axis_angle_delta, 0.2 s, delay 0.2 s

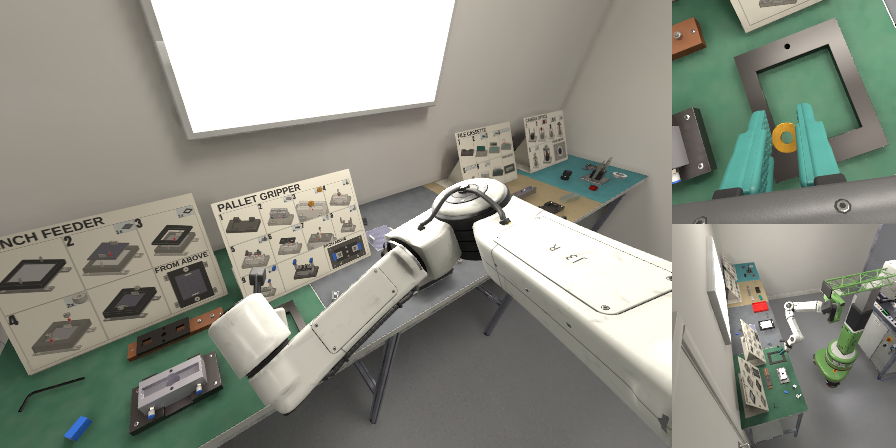R 842 93 113, 53 -16 -83, -28 -96 0, 22. Base. Head -36 36. Camera 514 144 593, 66 -47 -58, -58 -81 0

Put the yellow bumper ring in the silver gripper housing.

position: 2.9 9.9 -0.1; rotation: 0.04 -0.03 1.00 5.7; gripper: 0.1
base: 0.0 0.0 0.0
head: 0.1 0.0
